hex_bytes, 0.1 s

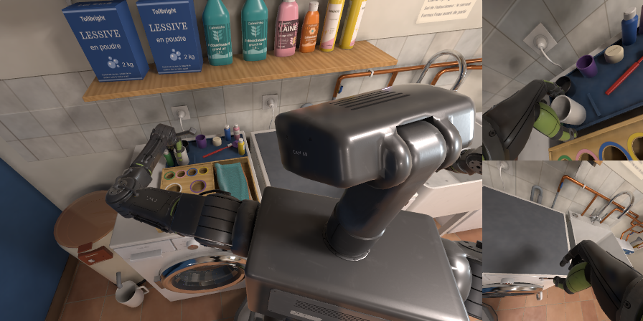R 526 575 471, -17 98 5, 25 -1 97, 13, tips 15 27 125, 15 67 126, 6 44 74, -9 40 66, -21 39 60. L -318 712 758, 0 100 -1, 24 -1 -97, 77, tips 15 -1 124, 24 -94 126, 6 -92 125, -10 -40 66, -21 -39 59. Base. Camera 788, -3 72 70, 100 5 0

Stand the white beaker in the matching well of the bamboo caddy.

800800800800800800DEF8008008008008008008008008008008008008008008008097F77FE80080080055B8017B88028008327FF80083C800800800800800800800800800800
